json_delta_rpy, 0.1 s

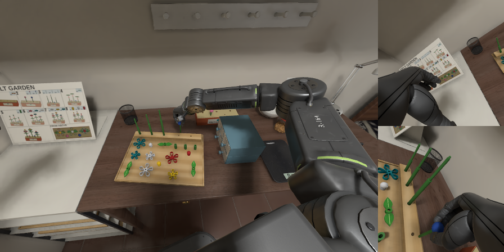R 588 -155 127, 1 0 -100, 94 35 0, 15, tips 12 25 104, 19 52 106, 4 53 105, -9 33 49, -17 32 45. L 459 337 353, 0 0 -100, -100 0 0, 81, tips 13 10 103, 18 -89 104, 3 -90 105, -11 -90 102, -24 -88 86. Base. Head -21 46. Camera 129 -27 593, 65 -25 -72, -35 -93 0

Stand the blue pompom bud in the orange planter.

{"right": {"position": {"x": 2.1, "y": -22.1, "z": 3.6}, "rotation": {"roll": 0.0, "pitch": -0.1, "yaw": -0.6}, "grip": 0.00}}
